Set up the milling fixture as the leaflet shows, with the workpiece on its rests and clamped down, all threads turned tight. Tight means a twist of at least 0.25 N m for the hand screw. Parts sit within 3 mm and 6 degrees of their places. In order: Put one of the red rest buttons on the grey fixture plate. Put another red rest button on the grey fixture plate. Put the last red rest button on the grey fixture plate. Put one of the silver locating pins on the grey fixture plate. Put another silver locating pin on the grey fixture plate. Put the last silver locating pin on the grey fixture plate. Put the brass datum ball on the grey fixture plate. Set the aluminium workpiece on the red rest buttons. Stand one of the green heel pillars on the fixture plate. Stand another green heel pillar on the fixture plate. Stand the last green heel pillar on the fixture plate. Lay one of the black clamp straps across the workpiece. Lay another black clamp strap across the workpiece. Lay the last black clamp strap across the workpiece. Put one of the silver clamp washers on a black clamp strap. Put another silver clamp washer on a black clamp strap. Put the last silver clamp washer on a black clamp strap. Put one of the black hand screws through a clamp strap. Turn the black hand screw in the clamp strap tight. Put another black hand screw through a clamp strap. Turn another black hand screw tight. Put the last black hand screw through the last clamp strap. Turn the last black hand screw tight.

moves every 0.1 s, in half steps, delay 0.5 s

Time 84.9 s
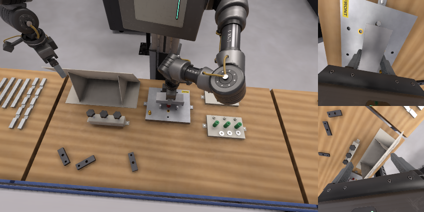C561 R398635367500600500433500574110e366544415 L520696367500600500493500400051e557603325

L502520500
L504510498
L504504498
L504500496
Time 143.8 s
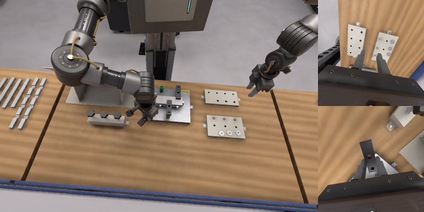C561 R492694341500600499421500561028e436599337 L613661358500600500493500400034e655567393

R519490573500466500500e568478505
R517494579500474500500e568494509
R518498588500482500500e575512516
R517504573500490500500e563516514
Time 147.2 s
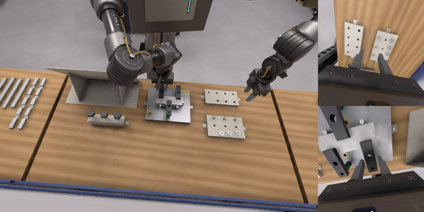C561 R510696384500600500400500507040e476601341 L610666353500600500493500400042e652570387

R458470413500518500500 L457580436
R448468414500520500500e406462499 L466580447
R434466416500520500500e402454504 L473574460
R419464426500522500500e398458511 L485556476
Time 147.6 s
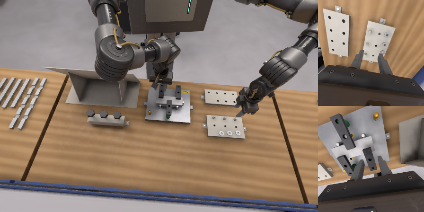C561 R507685375500600500401500515040e467590337 L601681339500600501493501400042e640579373

R409462437500522500500e393462518 L494536487
R400464451500522500500e385472526 L499520497
R397464461500520500500e388474534 L498508499
R396464471499520502500e391474539 L500502500
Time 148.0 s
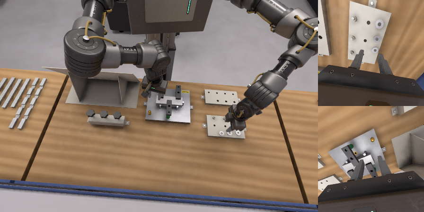C561 R498679358500600500404500528040e449583335 L592696326500600501493501400042e626591363

R397468480499520502500e400476544
R407474489500518500500e412480545
R418478493500516500500e423488543
R415478496500516500500e423488549
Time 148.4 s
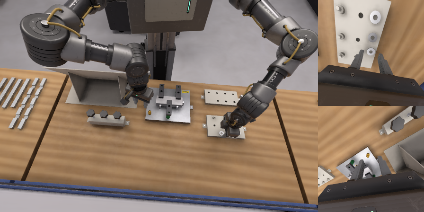C561 R484672345500600500408500540040e427575339 L590705323500600500493500400042e621597361

R407476495499516502500
R404480497499512502500 L500500500
R410484499
R433496500
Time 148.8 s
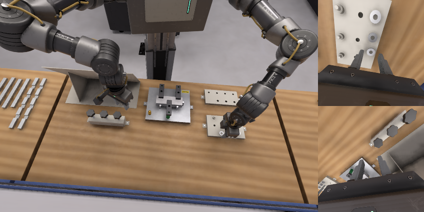C561 R461665339500600500416500554040e407571347 L590705323500600500493500400042e621598361

R458506499
R482508498
hold
hold
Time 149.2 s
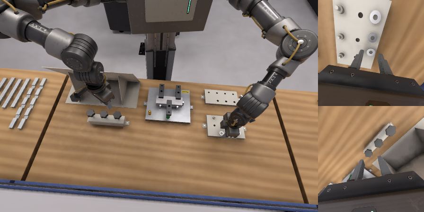C561 R444661338500600499421500562040e391569357 L590705323500600500493500400042e621598361

hold
hold
hold
L500510500
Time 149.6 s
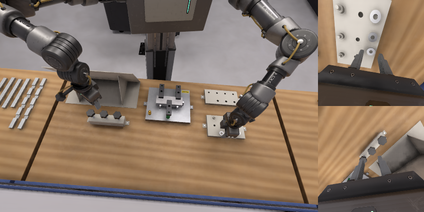C561 R434661338500600500422500562040e384570363 L590705323500600500493500400042e621597361

L499520502
L501524503
L499520502
hold
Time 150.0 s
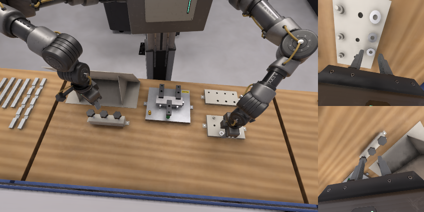C561 R434661338500600500422500562040e384570363 L590705323500600500493500400042e621597361

L500504500
hold
L500500500500500500460
L499500502500500500460
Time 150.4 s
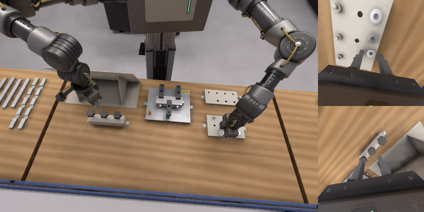C561 R434661338500600500422500562040e384570363 L590708323500600500493500400042e620600361

L499500502500500500460
L500500500500500500470
hold
hold
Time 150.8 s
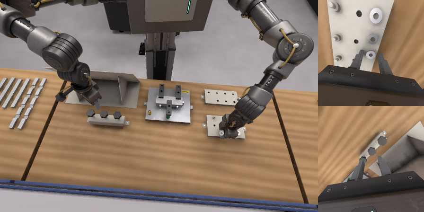C561 R434661338500600500422500562040e384570363 L590710323500600500493500400042e619601361

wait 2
L496480505
L488462511
L464446526e507460498
L440446544e494462492
L421452557e483466488
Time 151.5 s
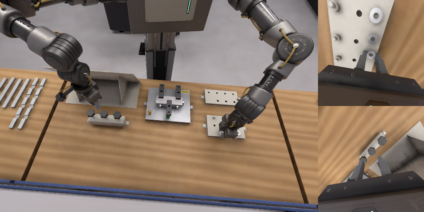C561 R434661338500600500422500562040e384570363 L590710323500600500493500400025e619601361

L411464562e471482485
L408474563
L408480565
L410482566
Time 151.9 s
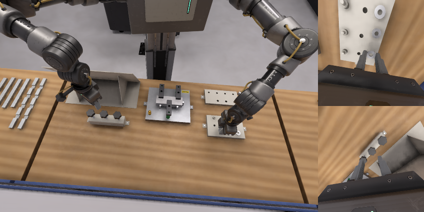C561 R434661338500600500422500562040e384570363 L586703326500600500493500400025e621597361

L410484566
L407484567
L407484567
L408484565e414498481
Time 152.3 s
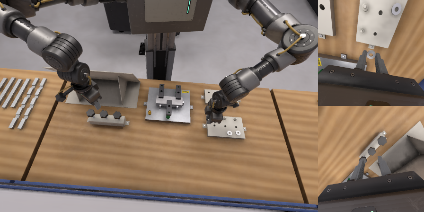C561 R434661338500600500422500562040e384570363 L568696338500600499493499400025e616592358

L408484565e402496483
L408484565
L409484568
L408484565
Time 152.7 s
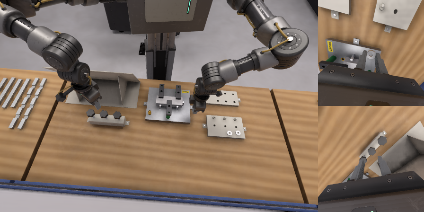C561 R434661338500600500422500562040e384570363 L553693349500600500493500400025e605593354

L410488564
L416492559
L429498553
L450504537
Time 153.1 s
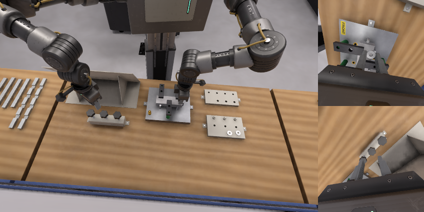C561 R434661338500600500422500562040e384570363 L532689363500600500493500400025e587593351

L472508522
L489508509
L495504503
hold
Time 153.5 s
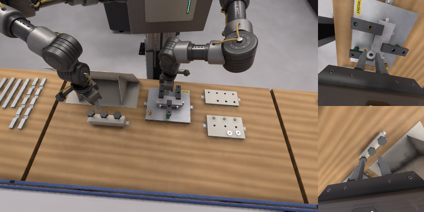C561 R434661338500600500422500562040e384570363 L515687375500600500493500400025e567594351

L499500502
hold
hold
hold
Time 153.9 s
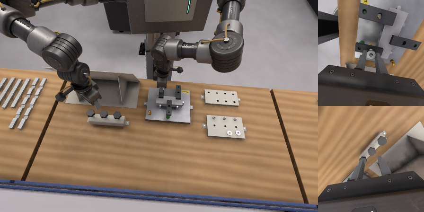C561 R434661338500600500422500562040e384570363 L509688379500600500493500400025e558596353

hold
hold
L502500501
hold
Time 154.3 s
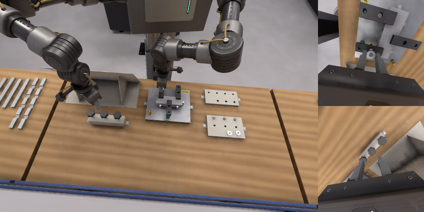C561 R434661338500600500422500562040e384570363 L509689380500600500493500400025e558596353

hold
hold
L501512498
L501524498
L502528501
L502522501
L500512500
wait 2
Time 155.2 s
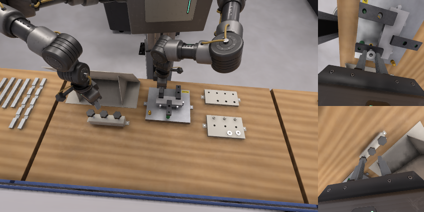C561 R434661338500600500422500562040e384570363 L509690379500600500493500400025e558597353

hold
L500500500500500500513
hold
hold
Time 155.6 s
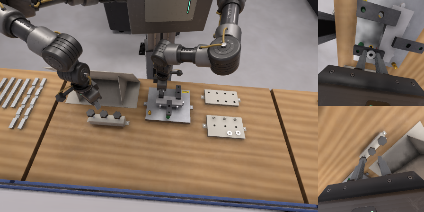C561 R434661338500600500422500562040e384570363 L509694379500600500493500400025e558600353

hold
L502498501500500500504
L505484497e503480497
L515470492
L544468474
L575478455
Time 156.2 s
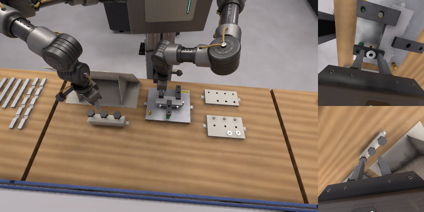C561 R434661338500600500422500562040e384570363 L509694379500600500493500400038e558600353

L597490439
L605502435
L607510434
L604512437
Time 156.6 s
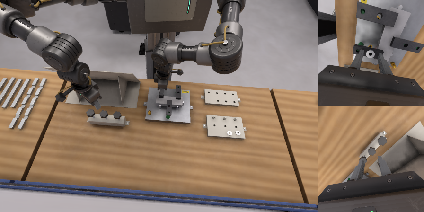C561 R434661338500600499422500562040e384570363 L510691379500600500493500400042e559597353

L605512435e611492514
L604514437e605486519
L607514435
L607514435
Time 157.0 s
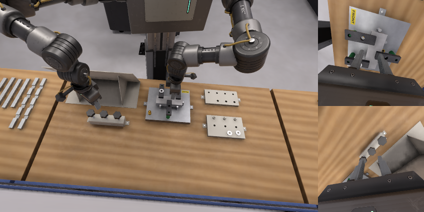C561 R434661338500600500422500562040e384570363 L527688368500600500493500400042e579593350

L607514435
L605514435
L603514434
L605516435
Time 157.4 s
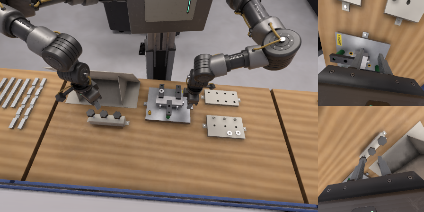C561 R434661338500600499422500562040e384570363 L548691356500600500492500400042e601592353

L605520435e545498525
L602524438e532504519
L592528443e519510512
L578534452e508520507
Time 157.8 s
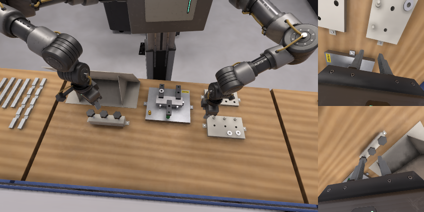C561 R434661338500600500422500562040e384570363 L569694343500600500492500400042e618591359

L552534468
L526530483
L508518494
L501510498
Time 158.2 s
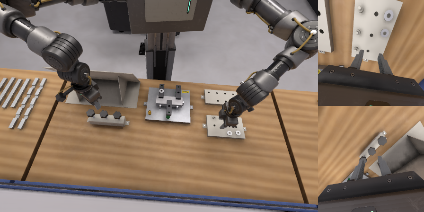C561 R434661338500600500422500562040e384570363 L590698331500600500492500400042e627592364

L501502498
hold
hold
hold
